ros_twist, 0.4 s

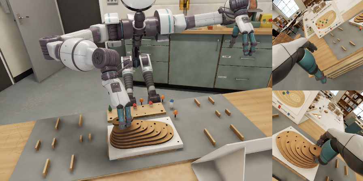R 908 -202 911, 0 0 -100, 99 15 -1, 42, tips 22 26 153, 30 88 155, 5 88 155. L 605 475 1040, 0 0 -100, -100 0 0, 119, tips 21 14 152, 30 -130 154, 6 -130 154. Base. Camera 1500 -213 1393, -85 10 -51, 15 99 -6

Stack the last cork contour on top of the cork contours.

right_twist: {linear: {x: 0.004, y: 0.003, z: -0.014}, angular: {x: 0.01, y: -0.01, z: 0.00}}
right_gripper: {position: 0.027}
right_thumb: {thumb_x: 0.000, thumb_y: 0.000, thumb_z: 0.000}
right_index: {index_x: 0.000, index_y: 0.000, index_z: 0.000}
right_middle: {middle_x: 0.000, middle_y: 0.000, middle_z: 0.000}
left_twist: {linear: {x: 0.000, y: 0.000, z: 0.000}, angular: {x: 0.00, y: 0.00, z: 0.00}}
left_gripper: {position: 0.119}
left_thumb: {thumb_x: 0.000, thumb_y: 0.000, thumb_z: 0.000}
left_index: {index_x: 0.000, index_y: 0.000, index_z: 0.000}
left_middle: {middle_x: 0.000, middle_y: 0.000, middle_z: 0.000}
cmd_vel: {linear: {x: 0.000, y: 0.000}, angular: {z: 0.000}}
